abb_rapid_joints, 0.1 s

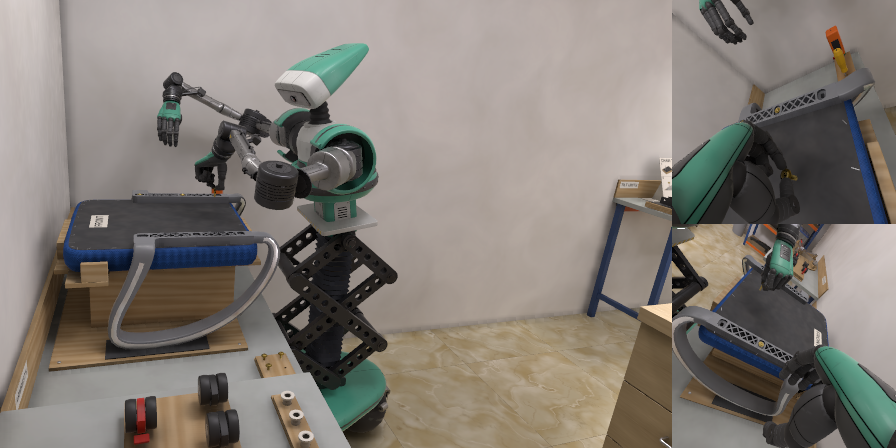R joints 90 73 -56 85 120 -99 -60, 470 -369 419, -1 0 -100, 16 99 0, 56, tips 15 12 124, 21 82 125, 4 82 125, -13 83 121, -28 84 110. L joints 91 41 -73 128 77 -69 23, 380 -25 330, 1 1 -100, -43 90 1, 4, tips 17 -30 106, 19 -56 107, 7 -43 70, -10 -41 63, -21 -40 57. Torso joints 203. Base. Camera 612 1533 739, -37 -88 -30, -93 35 10
T_ROB_R: MoveAbsJ [90.1,73.3,-55.6,84.7,119.7,-99.4,-60.4], vmax, fine, tool0;
T_ROB_R: g_MoveTo 55.8;
T_ROB_R: Set_thumb [14.7,11.5,124.2];
T_ROB_R: Set_index [21.2,82.3,125.4];
T_ROB_R: Set_middle [4.0,82.4,124.9];
T_ROB_R: Set_ring [-12.9,82.8,121.4];
T_ROB_R: Set_little [-27.8,84.5,109.6];
T_ROB_L: MoveAbsJ [90.9,40.8,-73.4,128.1,76.9,-69.0,22.6], vmax, fine, tool0;
T_ROB_L: g_MoveTo 4.4;
T_ROB_L: Set_thumb [17.5,-30.2,106.2];
T_ROB_L: Set_index [18.6,-55.8,107.5];
T_ROB_L: Set_middle [6.6,-43.3,70.4];
T_ROB_L: Set_ring [-9.6,-40.5,62.8];
T_ROB_L: Set_little [-20.9,-40.0,56.8];
Set_torso [203.2];
Set_base [0.0,0.0,0.0];

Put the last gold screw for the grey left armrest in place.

T_ROB_R: MoveAbsJ [90.2,73.3,-55.5,84.8,119.8,-99.4,-60.4], vmax, fine, tool0;
T_ROB_R: g_MoveTo 56.1;
T_ROB_R: Set_thumb [14.7,11.6,124.2];
T_ROB_R: Set_middle [4.0,82.5,124.9];
T_ROB_R: Set_ring [-12.8,83.0,121.4];
T_ROB_R: Set_little [-27.9,84.4,109.7];
T_ROB_L: MoveAbsJ [92.8,29.8,-76.8,125.7,69.8,-70.4,33.3], vmax, fine, tool0;
T_ROB_L: g_MoveTo 3.4;
T_ROB_L: Set_thumb [17.4,-31.0,105.4];
T_ROB_L: Set_index [18.6,-55.1,107.6];
T_ROB_L: Set_middle [6.5,-43.2,71.0];
T_ROB_L: Set_ring [-9.7,-40.5,63.6];
T_ROB_L: Set_little [-20.6,-40.1,56.7];
Set_base [-0.1,0.0,0.0];
